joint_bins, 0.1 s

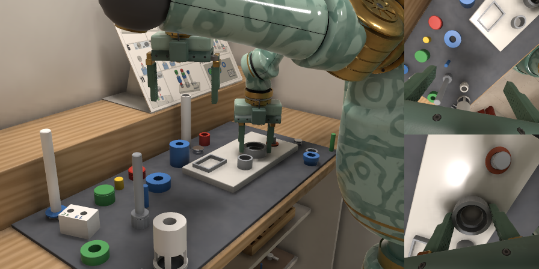R joints 108 -9 -128 90 121 -60 149, 391 61 48, 0 0 -100, -68 -73 0, 56. L joints 130 69 -117 126 137 -105 37, 371 303 235, -1 -2 -100, -77 -64 2, 110. Torso joints 354. Base. Camera -264 810 483, 70 -61 -38, -66 -76 1

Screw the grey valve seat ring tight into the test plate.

128 128 128 128 128 128 128 108 128 128 128 128 128 128 128 255 128 128 128 128
